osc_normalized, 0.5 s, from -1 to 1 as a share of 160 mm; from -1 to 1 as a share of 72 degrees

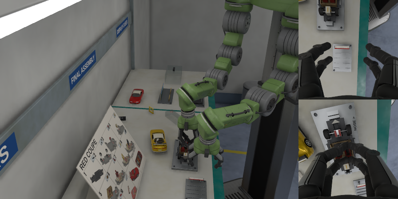R 463 77 69, -12 -1 -99, -77 63 8, 0, tips 18 -6 147, 18 6 147, -18 8 147, -18 -6 146. L 510 278 124, -19 -34 -92, -87 49 0, 75, tips 18 46 147, 18 -46 147, -18 -46 147, -18 46 147. Base. Camera 1076 1127 875, -33 -83 -44, -93 37 0

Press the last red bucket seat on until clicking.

[-0.003, -0.008, -0.012, 0.000, 0.000, 0.000, 1.00, 0.000, -0.006, -0.005, 0.000, 0.007, 0.001, 0.000, 0.000, 0.000, 0.000, 0.000, 0.000, -0.002, -0.001, 0.002, 0.000, 0.000, 0.000, -0.20, 0.000, 0.000, 0.000, 0.000, 0.000, 0.000, 0.000, 0.000, 0.000, 0.000, 0.000, 0.000, 0.000, 0.000, 0.000]
